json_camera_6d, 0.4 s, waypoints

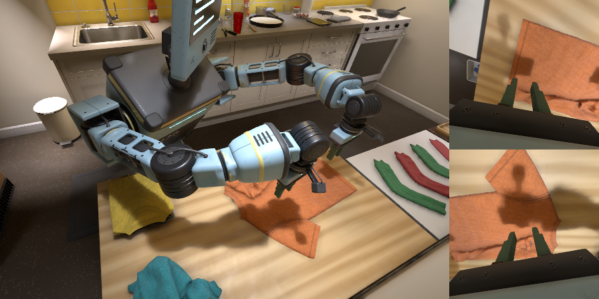R 176 121 667, -9 68 73, -80 38 -45, 34. L 395 18 806, -7 70 71, -83 35 -43, 28. Base. Camera 648, 4 -73 -68
{"right": {"position": [0.176, 0.121, 0.667], "rotation": [0.588, 0.625, -0.514, -0.804, 0.384, -0.453], "gripper": 0.034}, "left": {"position": [0.395, 0.018, 0.806], "rotation": [0.548, 0.622, -0.559, -0.834, 0.352, -0.426], "gripper": 0.028}, "base": [0.000, 0.000, 0.000]}

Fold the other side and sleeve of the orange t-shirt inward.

{"right": {"position": [0.195, 0.146, 0.650], "rotation": [0.194, 0.790, -0.581, -0.979, 0.116, -0.168], "gripper": 0.034}, "left": {"position": [0.414, 0.040, 0.795], "rotation": [0.830, 0.375, -0.413, -0.558, 0.550, -0.621], "gripper": 0.028}, "base": [0.000, 0.000, 0.000]}
